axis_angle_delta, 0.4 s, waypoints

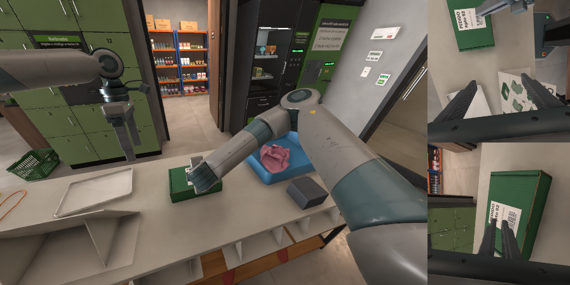R 616 -11 133, 72 9 -68, -68 -8 -73, 12. L 583 189 322, -12 -2 -99, -98 -12 12, 100. Base. Camera 143 -14 618, 82 -14 -56, -17 -99 0

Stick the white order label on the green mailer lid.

right position: 8.6 1.1 -1.5; rotation: -0.62 -0.74 -0.24 0.4
left position: 0.0 0.0 0.0
base: 0.0 0.0 0.0
